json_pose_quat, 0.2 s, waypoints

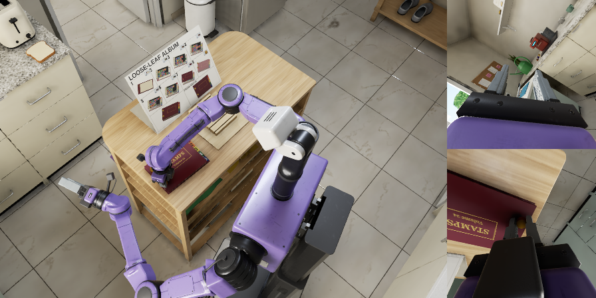R 497 9 40, -1 0 -100, -23 97 0, 21. L 738 238 211, 98 10 20, 22 -30 -93, 52. Base. Camera 19 495 1453, 21 -45 -87, -88 -47 3
{"right": {"position": [0.497, 0.009, 0.040], "rotation": [0.003, 0.114, -0.993, -0.001], "gripper": 0.021}, "left": {"position": [0.738, 0.238, 0.211], "rotation": [0.481, -0.533, 0.343, -0.606], "gripper": 0.052}, "base": [0.000, 0.000, 0.000]}

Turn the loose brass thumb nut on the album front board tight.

{"right": {"position": [0.497, 0.010, 0.039], "rotation": [0.003, -0.186, -0.983, -0.002], "gripper": 0.009}}
